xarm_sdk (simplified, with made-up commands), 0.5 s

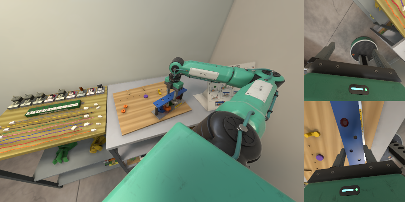R 379 -524 129, 0 0 -100, -99 12 0, 51. L 534 299 267, 0 0 -100, 0 -100 0, 110. Base. Head -46 44. Camera 111 -60 578, 50 -51 -70, -72 -70 0
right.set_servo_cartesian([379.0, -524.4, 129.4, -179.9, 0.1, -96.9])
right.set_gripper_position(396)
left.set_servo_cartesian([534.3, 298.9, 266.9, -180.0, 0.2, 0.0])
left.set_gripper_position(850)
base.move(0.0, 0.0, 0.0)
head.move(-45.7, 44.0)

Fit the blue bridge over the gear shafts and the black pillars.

right.set_servo_cartesian([379.7, -524.1, 111.9, -179.9, 0.1, -96.9])
right.set_gripper_position(319)
left.set_servo_cartesian([534.2, 299.1, 266.9, -180.0, 0.1, 0.0])
